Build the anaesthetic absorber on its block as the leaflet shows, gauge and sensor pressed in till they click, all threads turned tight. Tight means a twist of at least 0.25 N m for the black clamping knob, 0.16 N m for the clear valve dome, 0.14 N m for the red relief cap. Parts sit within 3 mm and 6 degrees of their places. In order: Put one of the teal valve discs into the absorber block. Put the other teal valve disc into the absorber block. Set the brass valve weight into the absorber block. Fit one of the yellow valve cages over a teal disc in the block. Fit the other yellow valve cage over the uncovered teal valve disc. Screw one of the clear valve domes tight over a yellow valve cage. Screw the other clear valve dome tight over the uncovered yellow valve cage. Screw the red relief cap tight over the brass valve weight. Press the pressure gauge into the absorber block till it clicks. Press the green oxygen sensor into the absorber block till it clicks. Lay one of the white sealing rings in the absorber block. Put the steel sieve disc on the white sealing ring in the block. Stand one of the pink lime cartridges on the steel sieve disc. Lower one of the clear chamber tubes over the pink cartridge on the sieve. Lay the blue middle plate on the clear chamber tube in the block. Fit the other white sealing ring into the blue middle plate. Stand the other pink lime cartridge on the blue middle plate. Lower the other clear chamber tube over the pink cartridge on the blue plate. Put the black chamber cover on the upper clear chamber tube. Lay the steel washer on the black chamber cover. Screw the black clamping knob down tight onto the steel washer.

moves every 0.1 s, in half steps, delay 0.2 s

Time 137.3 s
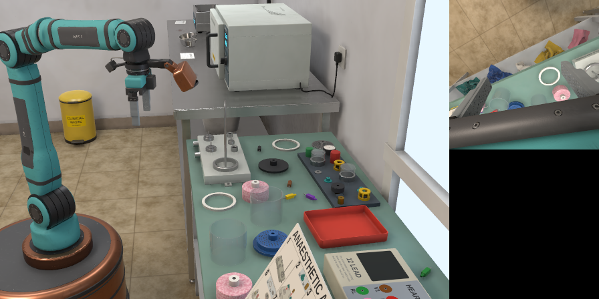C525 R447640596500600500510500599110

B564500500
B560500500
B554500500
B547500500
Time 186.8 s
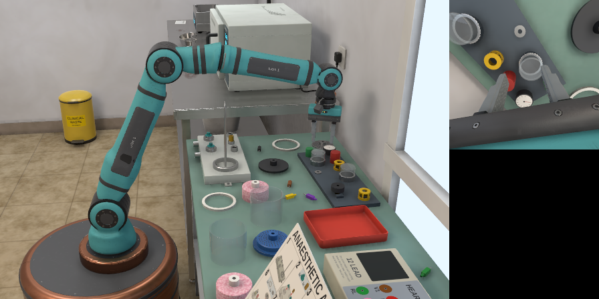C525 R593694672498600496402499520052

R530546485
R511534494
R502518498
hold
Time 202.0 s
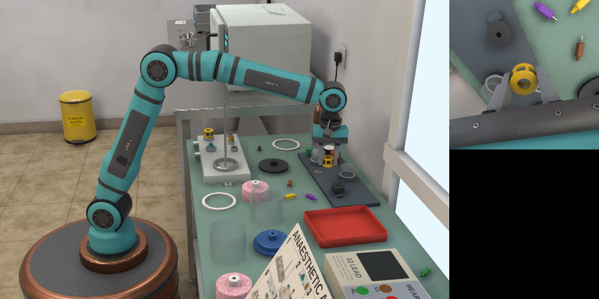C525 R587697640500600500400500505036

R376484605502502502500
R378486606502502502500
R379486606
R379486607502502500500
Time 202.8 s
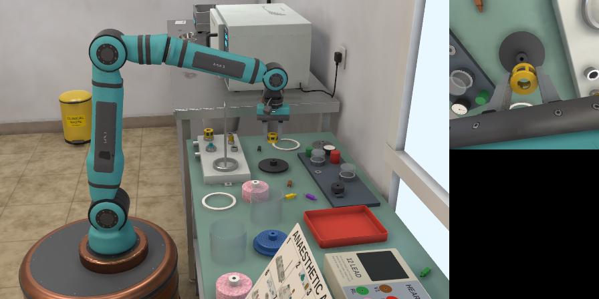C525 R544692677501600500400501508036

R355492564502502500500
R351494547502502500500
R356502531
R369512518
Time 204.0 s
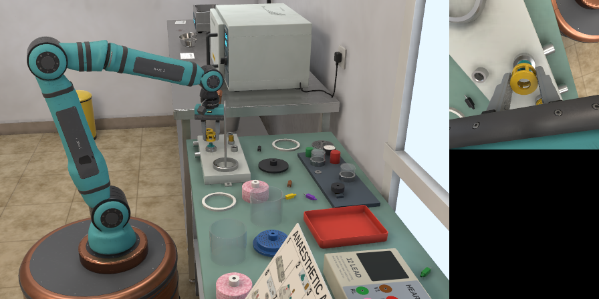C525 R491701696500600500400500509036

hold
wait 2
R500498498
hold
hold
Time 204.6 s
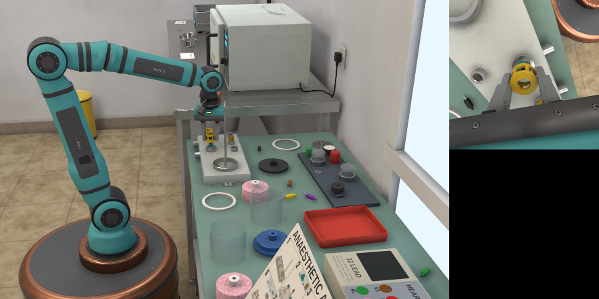C525 R491701696500600500400500509036

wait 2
R498502500
R498508500
R498510500
R500512500
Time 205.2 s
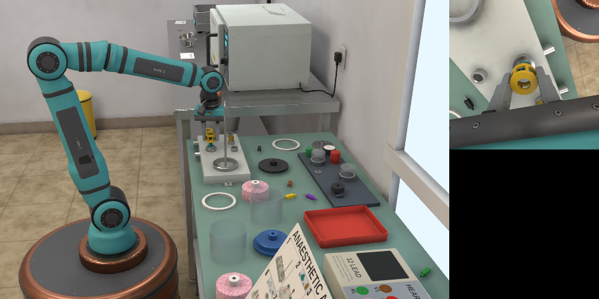C525 R491701696500600500400500509036

R500510500
R498512500
R498510500
R498510500
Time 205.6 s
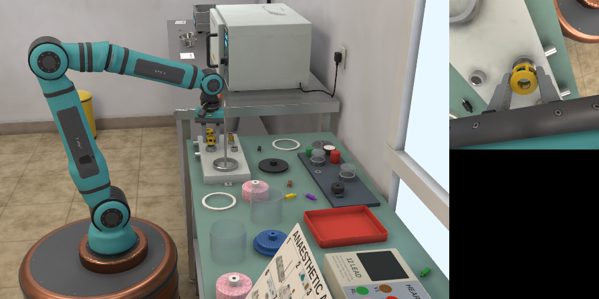C525 R491704696500600500400500509036

R498510500
R498512500
R498512500
R500510498
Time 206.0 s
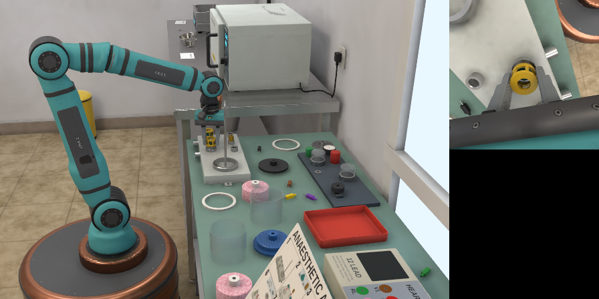C525 R491706696500600500400500509036

R498506498
hold
hold
hold
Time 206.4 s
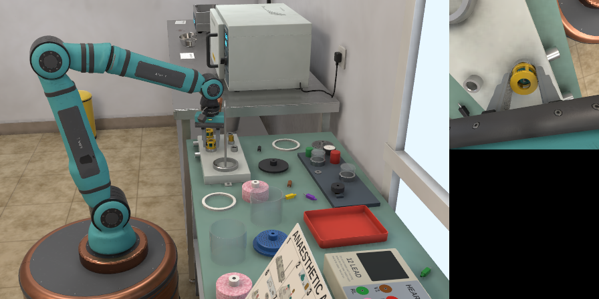C525 R491708696500600500400500509036

R498500500500500500528
hold
hold
hold
hold
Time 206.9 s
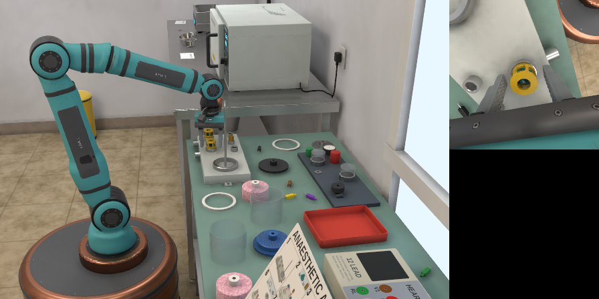C525 R491708696500600500400500509057

hold
R500494500
R500476500
R500456500
R506432499
R520418500
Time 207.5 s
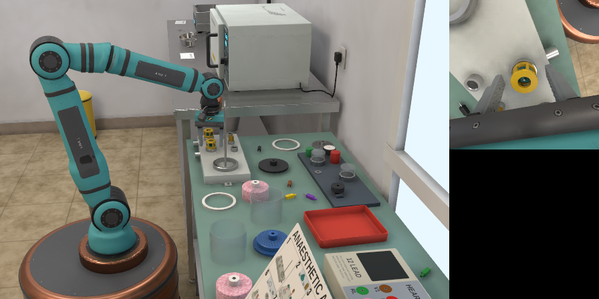C525 R491706696500600500400500509064

R554422499500494500500
R590438498500488500500
R624460494500472500500
R643476487500458500500
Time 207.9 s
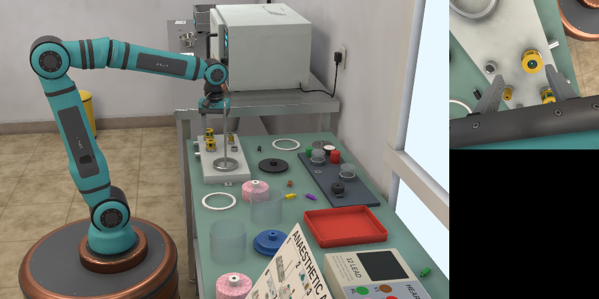C525 R497693696500600500400500507064

R654484479500446500500
R654488470500442500500
R655490464498440500500
R653494461499440498500
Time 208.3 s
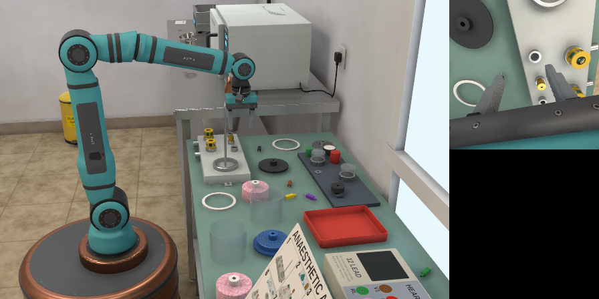C525 R523688694499600501402500481064

R653498459499440497500
R652500459501440498500
R652502460498440499500
R650504461498444499500
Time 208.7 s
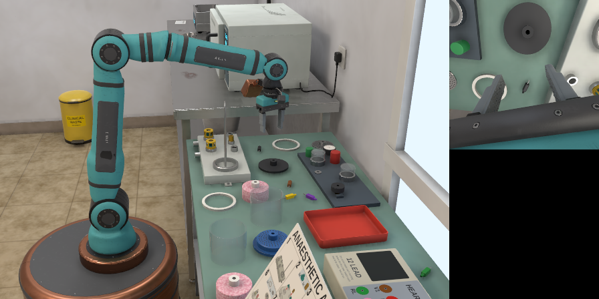C525 R550688687500600500415500447064

R639510463498454499500
R622518467499468499500
R594532475499482498500
R566542481
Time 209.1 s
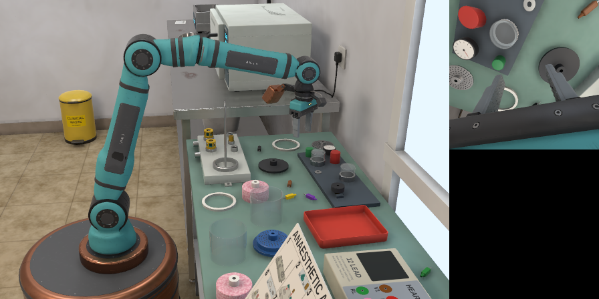C525 R577689680499600500437500422064

R539544489
R518538494
R505524496502500499500
hold
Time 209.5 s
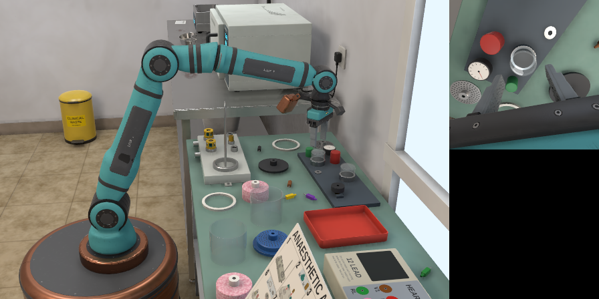C525 R588697677500600500441499419064

hold
hold
R497512500
R497528500
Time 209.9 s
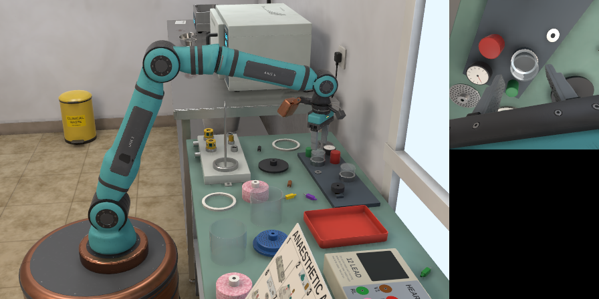C525 R589699677500600500441500419064

R497542500
R497544500
R497536500
R497528500
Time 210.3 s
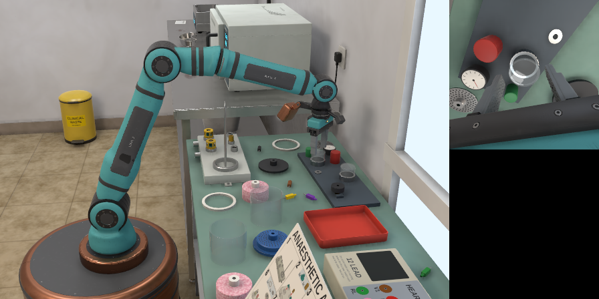C525 R589704677500600500441500419064

R499514498
hold
R497500500
R497498500
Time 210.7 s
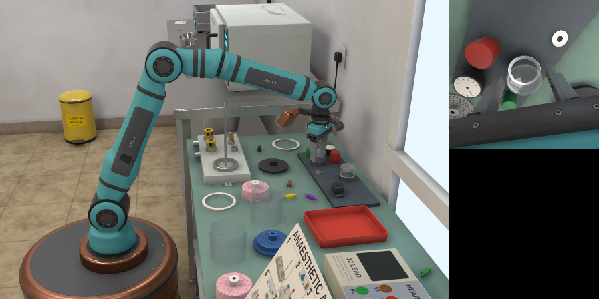C525 R589709677500600500441500419064

hold
R499496498500500500482
hold
hold
R497498500
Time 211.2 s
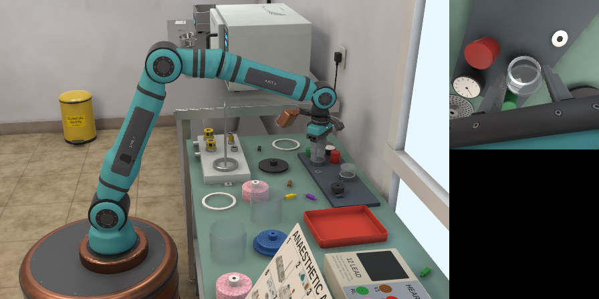C525 R589709677500600500441500419049

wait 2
R496476501
R488452504500498500500
R462428513
R434422525499494498500
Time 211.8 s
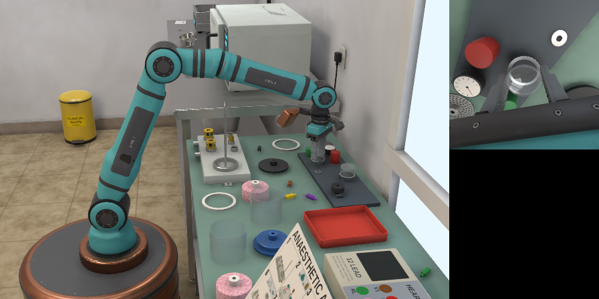C525 R588708677500600500441500419049

R405432536500486500500
R389446544500476500500
R379460549500468500500
R375466553500462500500
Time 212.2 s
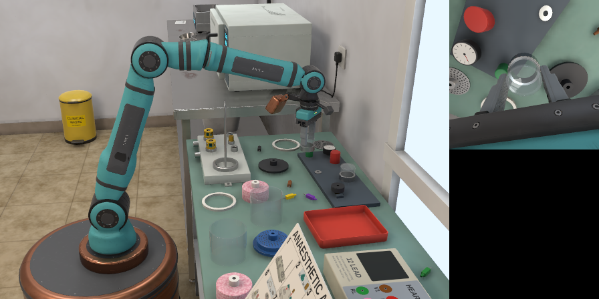C525 R576696682500600500446500416049

R375470554501460502500
R375472554501458502500
R375476555501458502500
R375476556501458502500
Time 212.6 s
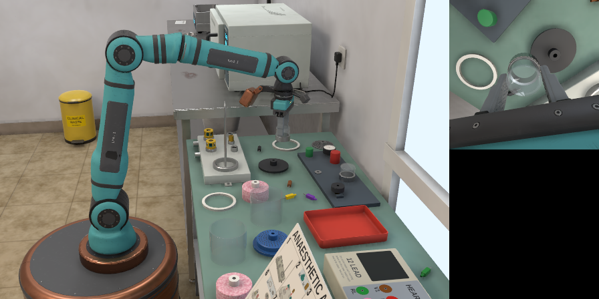C525 R555690691501600500467500406049

R376478555500458502500
R376480556500458500500
R375482556500458500500
R374482556500460500500
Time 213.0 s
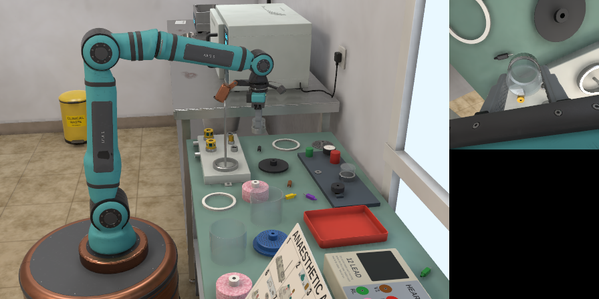C525 R533687701500600500492500400049

R375484555502466502500
R375486556502470502500
R378492554502474502500
R383500552500474500500
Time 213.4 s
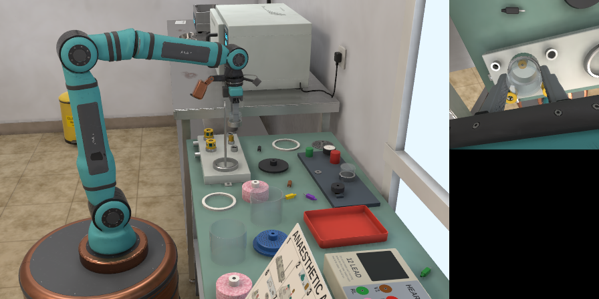C525 R511684712501600500516500401049

R402520544500480500500
R427538532
R457546518501494502500
R479540508
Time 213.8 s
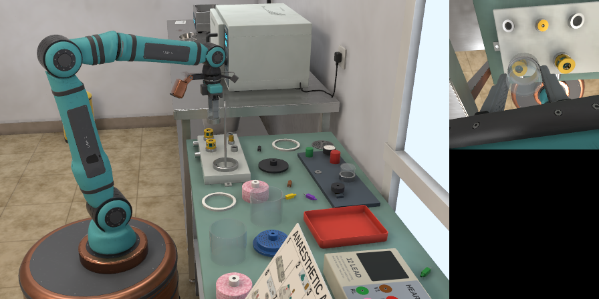C525 R493685720501600499529499404049

R492524504
R497510501
hold
hold
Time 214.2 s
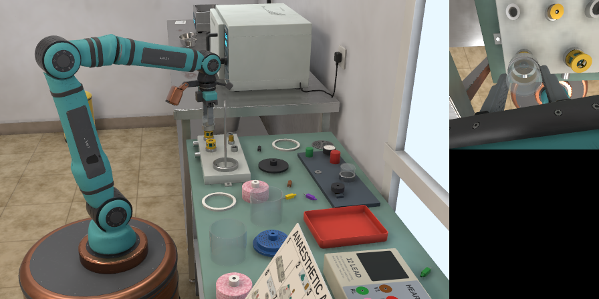C525 R488693722500600500531500405049

R498510499
R498524499
R498534499
R498536499
R498532499
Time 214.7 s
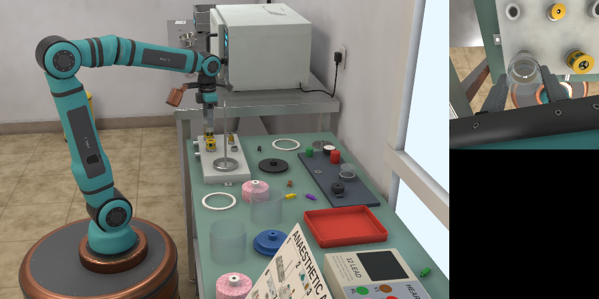C525 R488695722500600500531500405049

R498526499
R496518499
R498512499
hold
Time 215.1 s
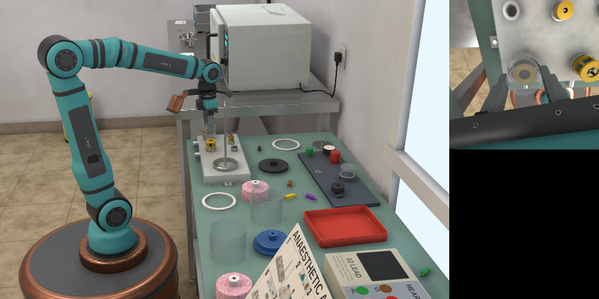C525 R488701722500600500531500405049

hold
hold
R498498499500546500500
R499498502500592500500
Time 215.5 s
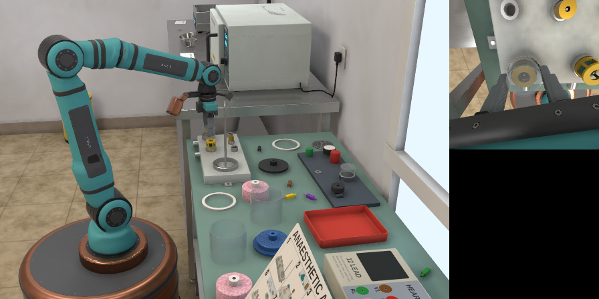C525 R488703722500600500531500405049

R500498500500624500500
R498498500500630500500
R498498500500632498500
R498498501500628500500
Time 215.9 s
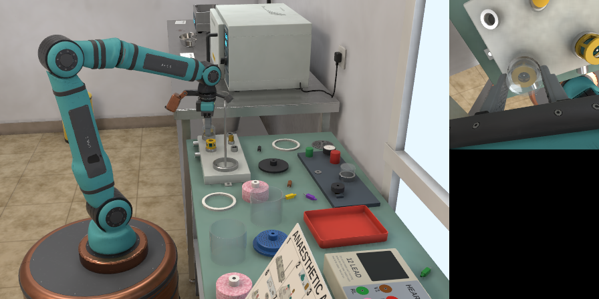C525 R488703722500600500488500401049

R498498501500602500500
R500498500500574500500
R500498500500552500500
R498498499500546500500
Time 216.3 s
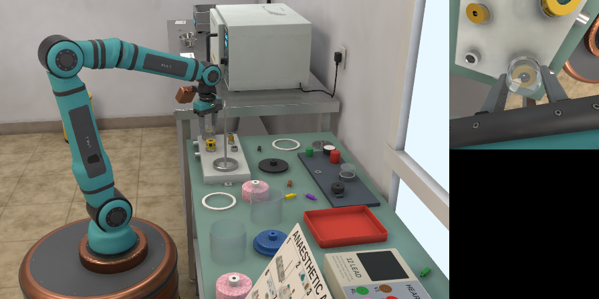C525 R488703722500600500427500432049

R498498499500544500500
R498498499500548500500
R498498499500574500500
R498498499500602500500
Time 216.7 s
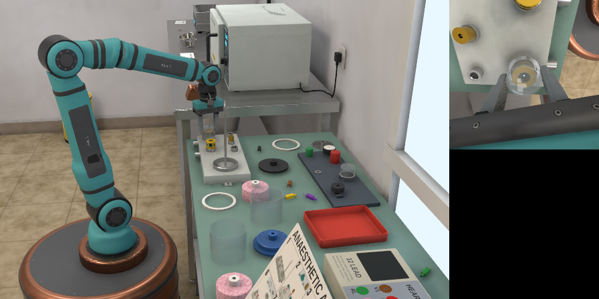C525 R488703722500600500407500464049

R498498500500624500500
R498498500500630500500
R498498500500632500500
R497498499500632500500
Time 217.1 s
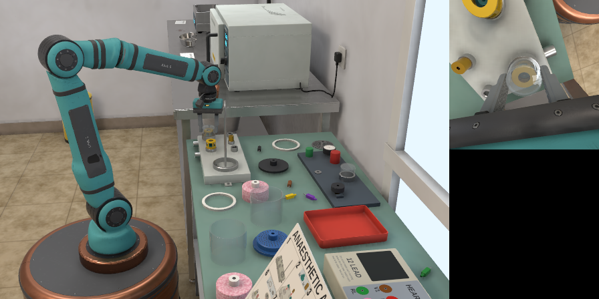C525 R488703722500600500402500519049

R497498499500632500500
R499498499500632500500
R498498499500632500500
R498498499500634500500
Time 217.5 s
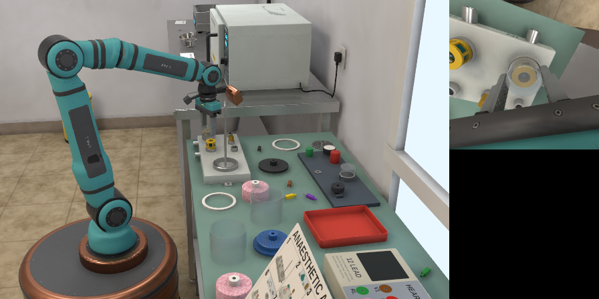C525 R488703722500600500447500585049

R498498500500632500500
R498498500500632500500
R498498501500632500500
R497498499500632500500
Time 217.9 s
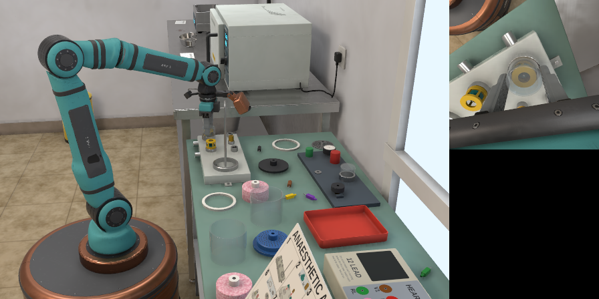C525 R488703722500600500517500599049

R497498500500632500500
R497498500500632500500
R497498501500634500500
R498498501500634500500
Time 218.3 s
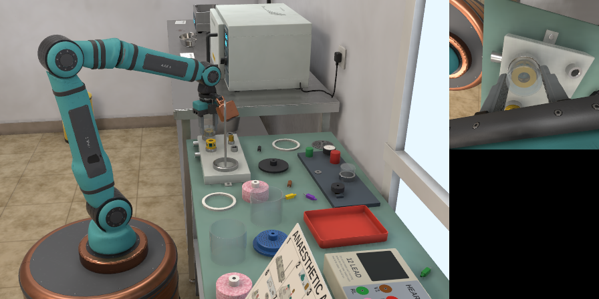C525 R488703722500600500583500555049

R498498502500632500500
R498498500500624500500
R498498501500586500500
R498498501500544500500
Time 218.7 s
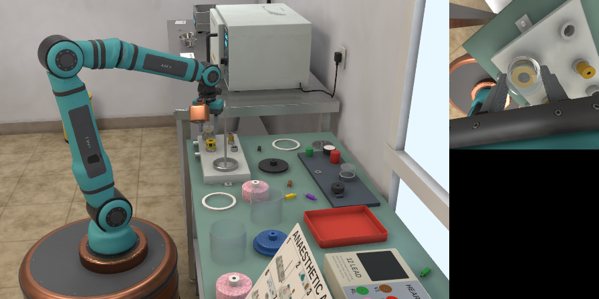C525 R488703722500600500597500476049

hold
hold
hold
R499498501500500500510
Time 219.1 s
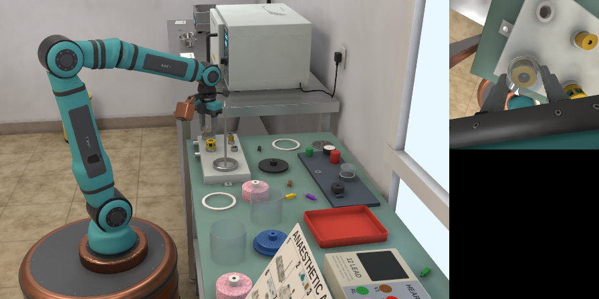C525 R488703722500600500575500433049

R499498501500500500509
hold
hold
hold
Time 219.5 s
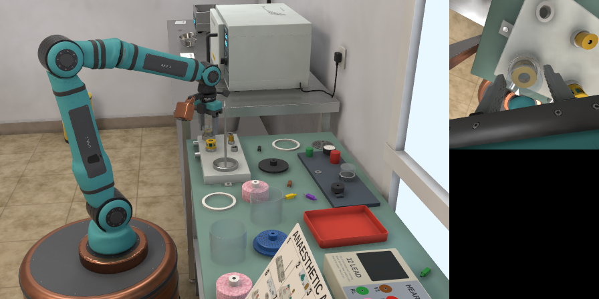C525 R488703722500600500574500433059

hold
R499498499500492500500
R499498499500454500500
R497498500500412500500
R497498500500382500500
R497498499500372500500
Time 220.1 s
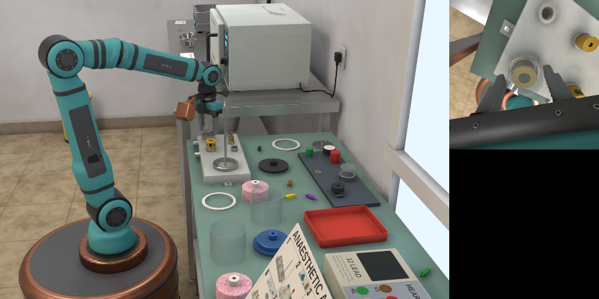C525 R488703722500600500576500436058

R498498499500370500500
R498498498500370500500
R498498498500370498500
R498498499501370498500
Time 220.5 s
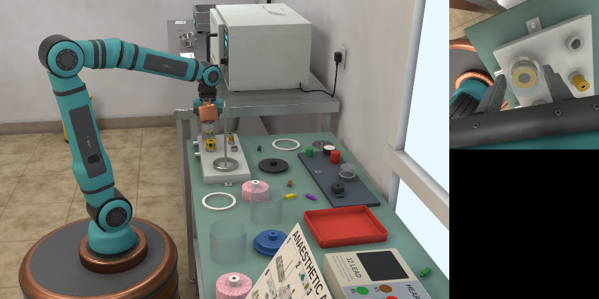C525 R488703722499600500599501510058

R498498499501370498500
R498498499500370500500
R499498498500370500500
R499498498500370500500
